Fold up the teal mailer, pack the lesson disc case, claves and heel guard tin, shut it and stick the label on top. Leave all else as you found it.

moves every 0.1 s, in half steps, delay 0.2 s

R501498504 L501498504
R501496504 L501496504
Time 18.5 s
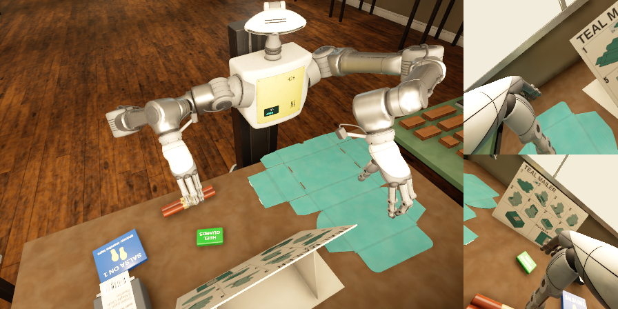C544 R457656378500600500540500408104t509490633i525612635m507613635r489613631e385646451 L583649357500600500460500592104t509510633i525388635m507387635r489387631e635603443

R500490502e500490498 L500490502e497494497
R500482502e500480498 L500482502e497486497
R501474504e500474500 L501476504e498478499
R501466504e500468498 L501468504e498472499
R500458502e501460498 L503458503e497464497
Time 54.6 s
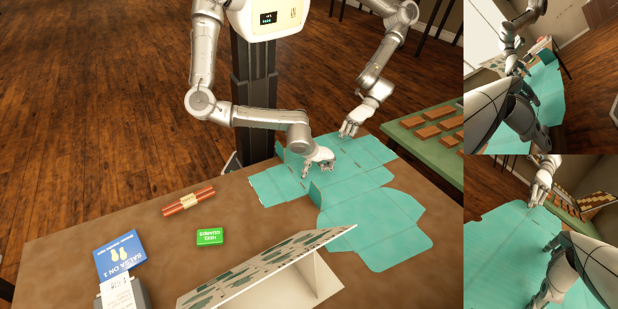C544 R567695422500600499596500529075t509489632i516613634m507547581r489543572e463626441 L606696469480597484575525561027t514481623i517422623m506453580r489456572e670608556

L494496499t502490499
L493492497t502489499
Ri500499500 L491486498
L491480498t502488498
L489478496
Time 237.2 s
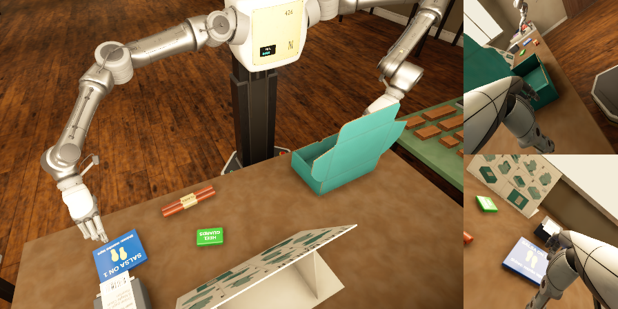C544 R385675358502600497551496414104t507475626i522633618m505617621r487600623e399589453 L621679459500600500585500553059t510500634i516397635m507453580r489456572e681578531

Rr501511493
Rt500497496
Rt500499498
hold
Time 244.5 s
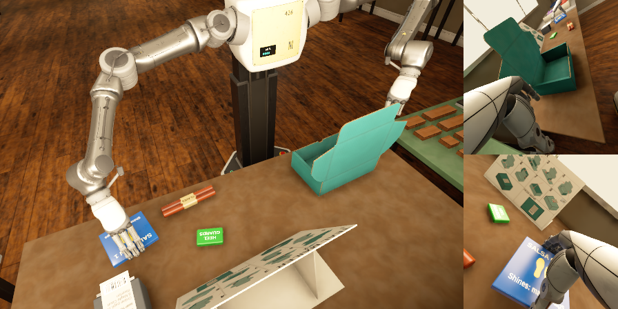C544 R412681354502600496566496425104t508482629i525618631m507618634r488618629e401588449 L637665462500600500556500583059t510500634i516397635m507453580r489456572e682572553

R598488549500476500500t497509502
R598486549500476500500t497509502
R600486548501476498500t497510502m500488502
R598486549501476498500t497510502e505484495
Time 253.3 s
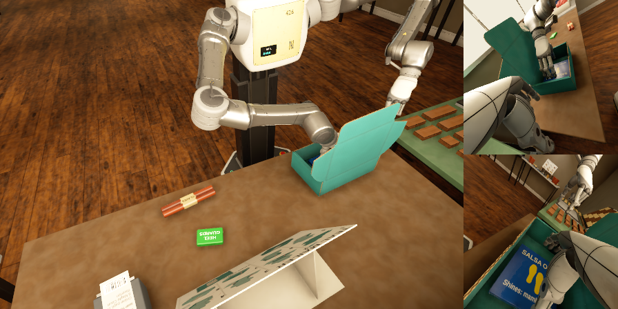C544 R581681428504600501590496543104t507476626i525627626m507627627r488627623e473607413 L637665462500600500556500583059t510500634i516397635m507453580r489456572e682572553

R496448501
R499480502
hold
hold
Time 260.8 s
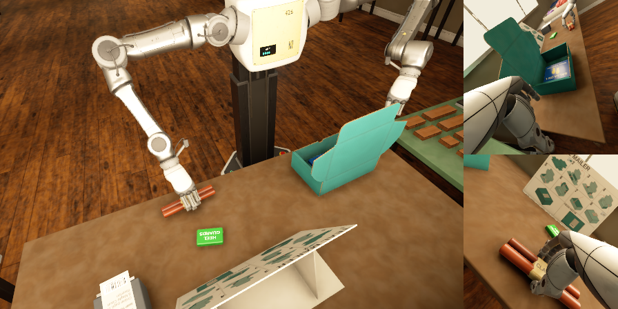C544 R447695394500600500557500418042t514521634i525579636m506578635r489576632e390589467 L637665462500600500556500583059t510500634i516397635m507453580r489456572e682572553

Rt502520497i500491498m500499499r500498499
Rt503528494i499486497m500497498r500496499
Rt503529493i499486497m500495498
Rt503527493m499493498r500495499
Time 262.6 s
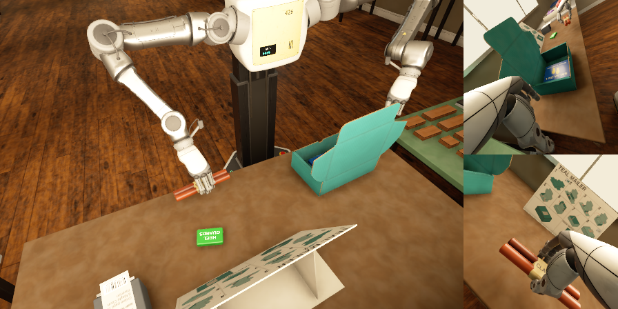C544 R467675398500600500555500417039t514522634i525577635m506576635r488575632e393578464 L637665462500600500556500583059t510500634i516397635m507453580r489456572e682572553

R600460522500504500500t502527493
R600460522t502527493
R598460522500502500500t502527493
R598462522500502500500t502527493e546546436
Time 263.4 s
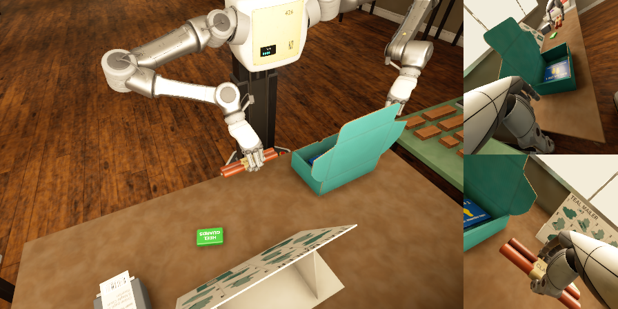C544 R509660407500600500552501414039t514522634i525577635m506576635r488575632e408596441 L637665462500600500556500583059t510500634i516397635m507453580r489456572e682572553

R602494523500502500500t501527493
R604504525500502498500t501527493
R603510525498504499500t501527493e615554446
R602512523t501527493
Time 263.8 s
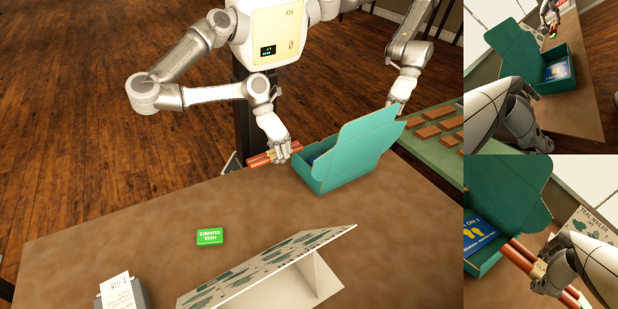C544 R532659412500600501550501413039t514522634i525577635m506576635r488575632e429609427 L637665462500600500556500583059t510500634i516397635m507453580r489456572e682572553

R602514523500502500500t501527493
R600514524500502500500t501527493
R600514524500504500500t501527493e617532481
R600514524t501527493e617528489
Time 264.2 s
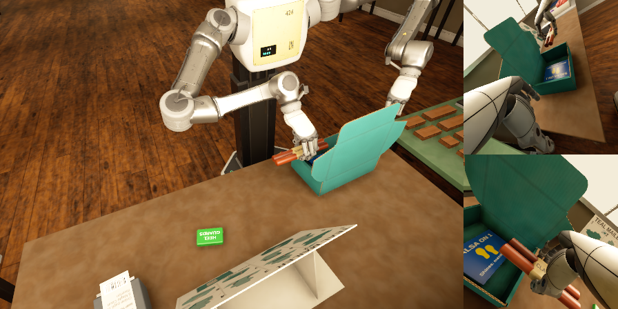C544 R551662416500600501548501412039t514522634i525577635m506576635r488575632e448617421 L637665462500600500556500583059t510500634i516397635m507453580r489456572e682572553

R600514524500502498500t501527493e612524496
R600514524498502499500t501527493e612520502
R600514524498504499500t501527493e609516507
R576510519t501527493
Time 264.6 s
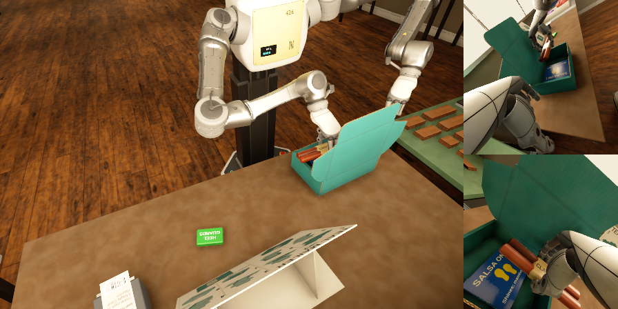C544 R576666422499600500545501411039t514522634i525577635m506576635r488575632e479624418 L637665462500600500556500583059t510500634i516397635m507453580r489456572e682572553

R535502510t500527493
Rt500527493
Rt500527493
R496498499t500527493
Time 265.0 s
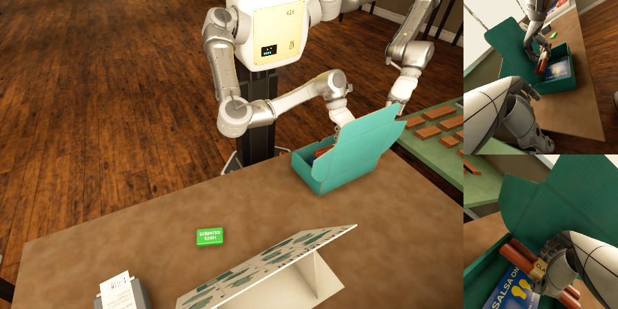C544 R586668424499600500544500410039t514522634i525577636m506576635r488575632e490625420 L637665462500600500556500583059t510500634i516397635m507453580r489456572e682572553

R498514500t500527493
R496540501t500527493
R494556501t500527493
R495558503t500527493e495526512
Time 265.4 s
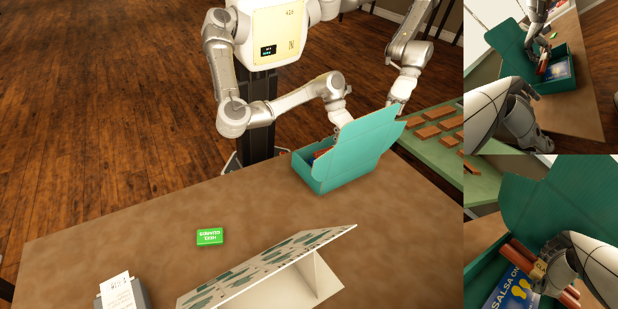C544 R586672424500600500544500410039t514522634i525577636m506576635r488575632e489628421 L637665462500600500556500583059t510500634i516397635m507453580r489456572e682572553

R497552503t500527493
R499544502t500527493
R498538500t500527493
R496532501t500527493i499486496
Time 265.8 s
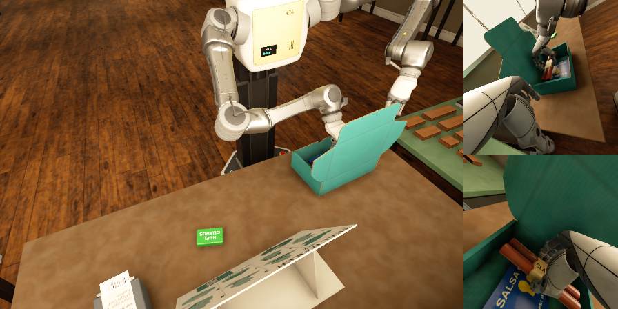C544 R586684424500600500544500410039t514522634i525577636m506576635r488575632e488633423 L637665462500600500556500583059t510500634i516397635m507453580r489456572e682572553

R496526501t500527493
R498518500t500527493
R496512501t500527493
Rt500527493i499486497
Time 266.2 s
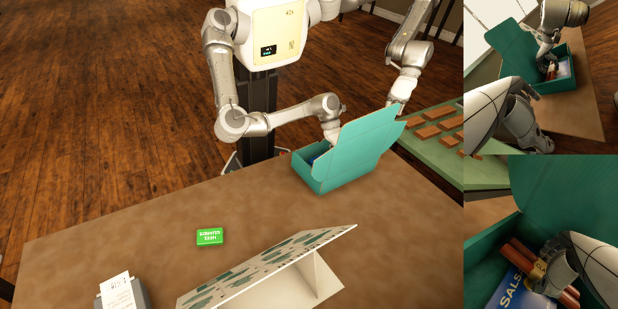C544 R586690424500600500544500410039t514522634i525577635m506576635r488575632e487636425 L637665462500600500556500583059t510500634i516397635m507453580r489456572e682572553

Rt499527493
Rt499527493
Rt499526493
Rt499514497i500493498m500497499r500497499
Rt500501500i500499500m500499500r500499500
Rt500499500i500501500m500501500r500501500
Rr500501500
Rt500500499i500501500m500501500r500502500
Ri500501500m500502500
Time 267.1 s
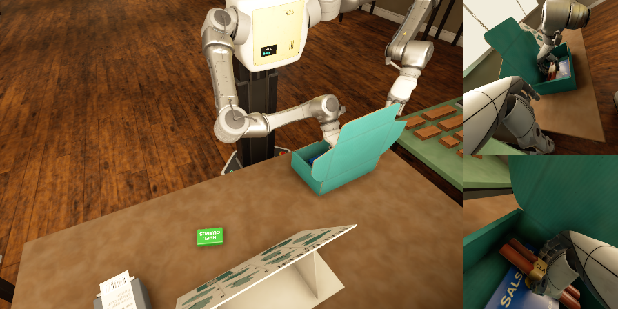C544 R585691424500600500544500410043t514520634i525579635m506578635r488576632e487637425 L637665462500600500556500583059t510500634i516397635m507453580r489456572e682572553

Rt499496500i500505500m500505500r500505500
Rt499494500i500508500m500507500r500509500
Rt499495500i500509500r500509500
Rt500499500i500504500
Ri499500500
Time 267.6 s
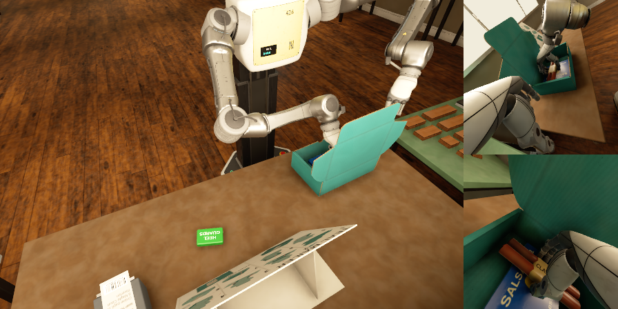C544 R585691424500600500544500410054t513515634i525586635m506584635r488585632e487637425 L637665462500600500556500583059t510500634i516397635m507453580r489456572e682572553

Ri500498500
hold
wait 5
R492456510t499497500i500504500m500504500r500503500e501478487
R485412522t499493500i500507500m500508500r500507500e499460478
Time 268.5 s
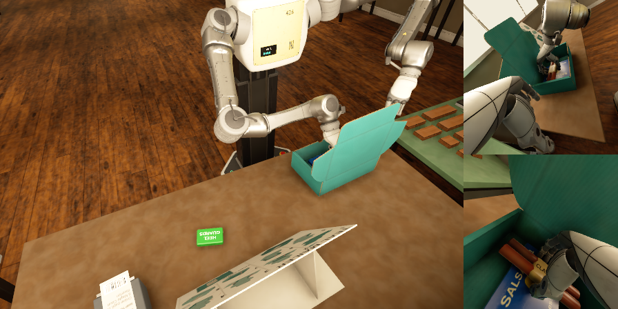C544 R585691424500600500544500410054t513516634i525586635m506585635r488587632e487637425 L637665462500600500556500583059t510500634i516397635m507453580r489456572e682572553

R475396524500496500500t498490500i500510500m500511500r500510500e492454475
R463404517500492502500t498489500i500511500m500511500r500511500e478454476
R436426499500484502500t498489500i500511500m500511500r500511500e437454476
R411450482500478502500t498489500i500511500m500511500r500511499e394454480
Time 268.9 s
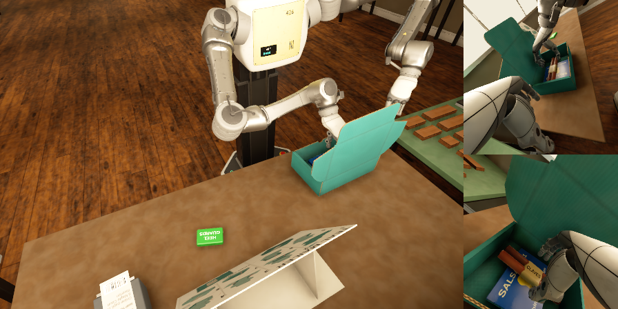C544 R581672428500600500547499412074t511506634i525596635m506596635r488597632e484628421 L637665462500600500556500583059t510500634i516397635m507453580r489456572e682572553

R398468471502472501500t498489500i500511500m500511500r500511499e373454491
R396474467502470500500t499491499i500505500m500509500r500509500e359448503
R394478468502470500500i500504499
R396476469500472500500
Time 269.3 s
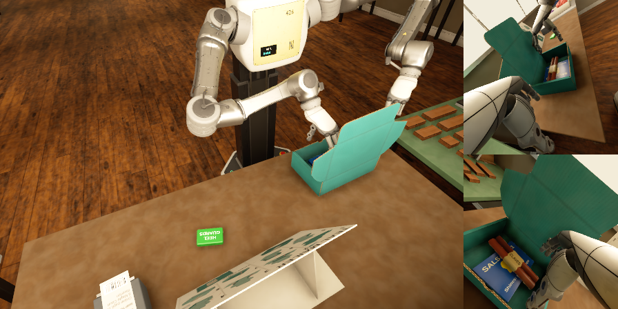C544 R561664423500600500563500422102t509492634i525610635m506610635r488611631e459618418 L637665462500600500556500583059t510500634i516397635m507453580r489456572e682572553

R396478469500472502500i500502500
R396480467500470500500
R397484463502470500500e385414552
R397488457502470500500
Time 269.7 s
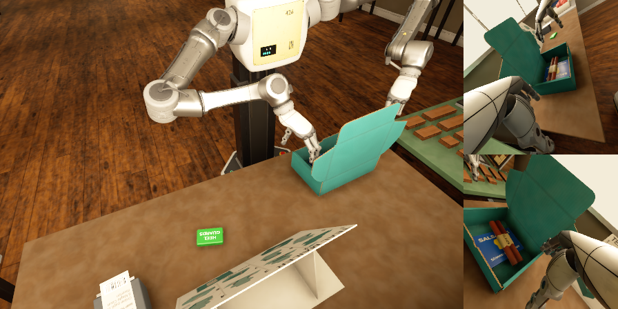C544 R540660415500600499578500437104t509490633i525612635m506612635r488613632e431605426 L637665462500600500556500583059t510500634i516397635m507453580r489456572e682572553

R400496452502470500500
R405506446502470500500
R411514439500470500500
R414520434500472500500
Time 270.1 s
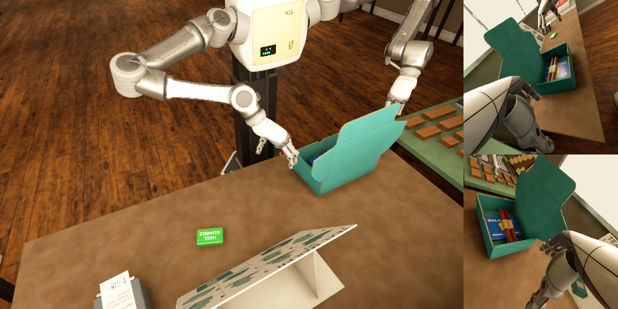C544 R522659407500600500589500454104t509490633i525611635m506612635r488613632e416591434 L637665462500600500556500583059t510500634i516397635m507453580r489456572e682572553

R418524431500472500500
R420526431500472502500
R422528432500472502500
R423528434500470500500
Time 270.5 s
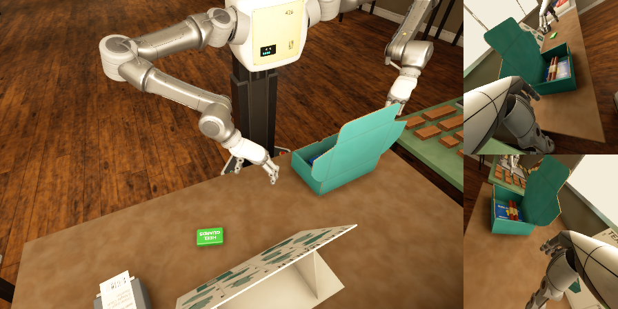C544 R502664390500600500597500477104t509490633i525611635m506612635r488613632e410579440 L637665462500600500556500583059t510500634i516397635m507453580r489456572e682572553

R423528434500470500500
R423526434500470502500
R423528434500470502500
R423528434500470502500e543544463
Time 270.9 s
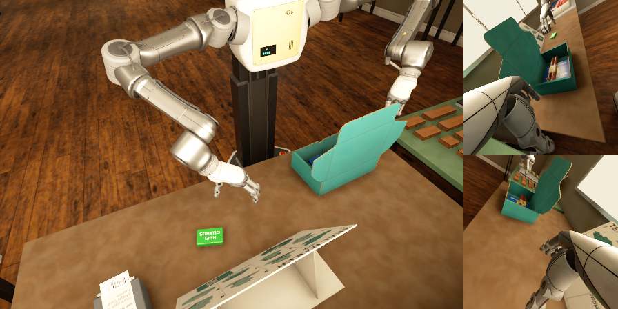C544 R485671375500600500600500498104t509490633i525611635m506612635r488613632e413585437 L637665462500600500556500583059t510500634i516397635m507453580r489456572e682572553

R423530434499470502500
R430526439499472502500
R457518465500482502500
R485506489
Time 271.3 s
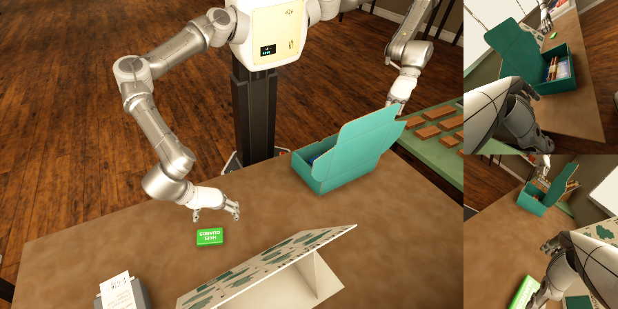C544 R471676362501600500599499517104t509490633i525611635m506612635r488613632e419592432 L637665462500600500556500583059t510500634i516397635m507453580r489456572e682572553

hold
hold
hold
R500498502
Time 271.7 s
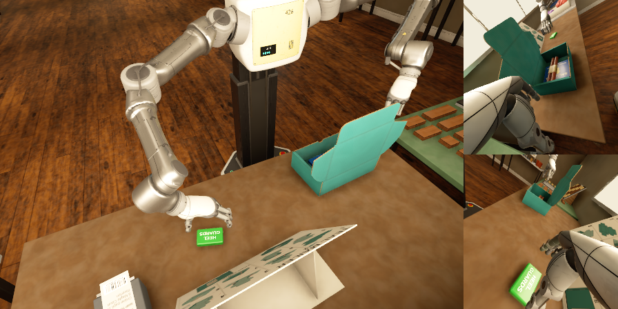C544 R467678359500600500597500522104t509490633i525611635m506612635r488613632e424597428 L637665462500600500556500583059t510500634i516397635m507453580r489456572e682572553

hold
R503498503
hold
hold
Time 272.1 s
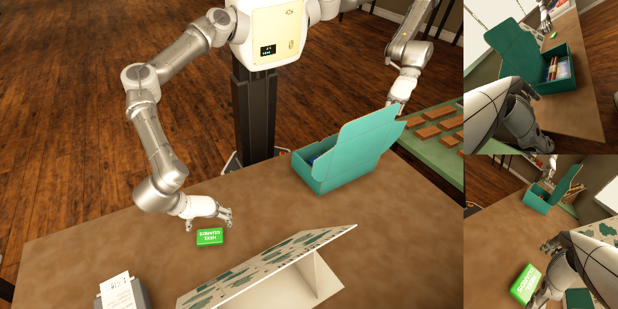C544 R468678359500600500597500522104t509490633i525611635m506612635r488613632e424597428 L637665462500600500556500583059t510500634i516397635m507453580r489456572e682572553

hold
R499514504500514500500
R497532505500528500500
R496544507498530500500
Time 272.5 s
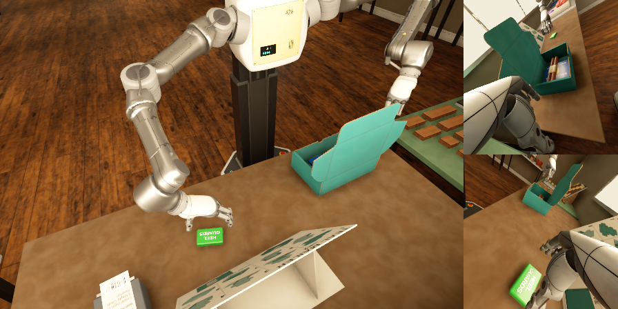C544 R468679359500600500598500519104t509490633i525611635m506612635r488613632e423597429 L637665462500600500556500583059t510500634i516397635m507453580r489456572e682572553

R497550507498524500500
R499548504
R500542502500504498500e515522494
R500534502
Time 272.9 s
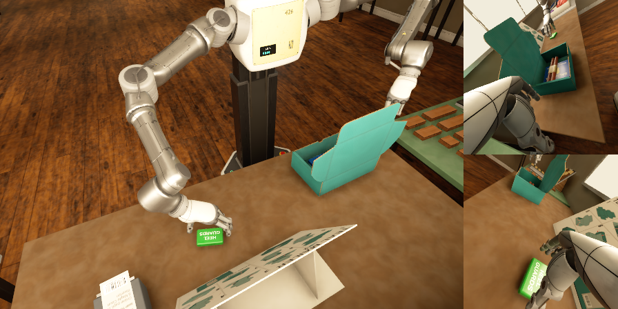C544 R467689360499600500600501502104t509490633i525611635m506612635r488613632e421601431 L637665462500600500556500583059t510500634i516397635m507453580r489456572e682572553

R500524502
R501512504
hold
hold
